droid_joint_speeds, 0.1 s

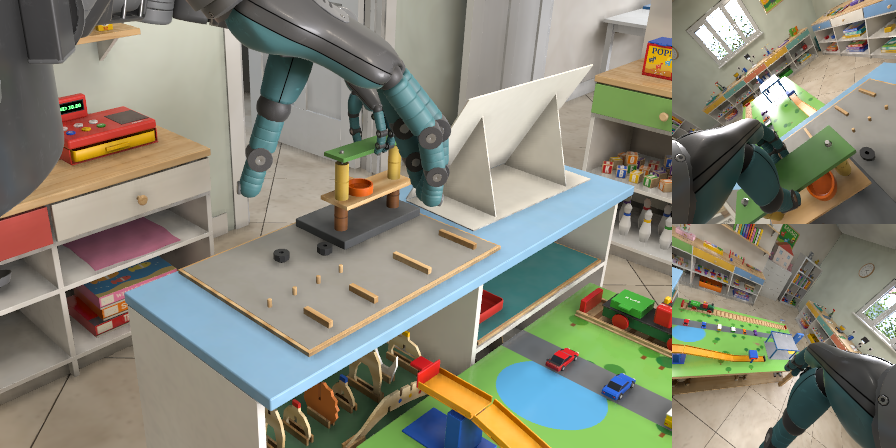R joints 36 124 -13 133 108 -58 34, 388 -361 485, 0 0 -100, 100 0 0, 96, tips 15 -12 123, 21 106 124, 4 106 125, -13 107 122. L joints 53 79 -65 78 120 -58 -67, 518 517 186, 1 0 -100, -64 77 -1, 46, tips 15 -16 124, 24 -77 125, 6 -77 125, -10 -42 56. Torso joints 488. Base. Camera 351 -829 682, 7 89 -44, 100 -7 1

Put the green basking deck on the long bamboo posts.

[0.00, 0.00, 0.00, 0.01, 0.00, 0.00, 0.00, 0.00, 0.000, 0.000, 0.000, 0.000, 0.000, 0.000, 0.000, 0.000, 0.000, 0.000, 0.000, 0.000, -0.05, -0.02, -0.01, -0.03, 0.03, 0.04, -0.06, 0.68, 0.000, 0.000, 0.000, 0.000, 0.000, 0.000, 0.000, 0.000, 0.000, 0.000, 0.000, 0.000, 0.000, 0.000, 0.000, 0.00]
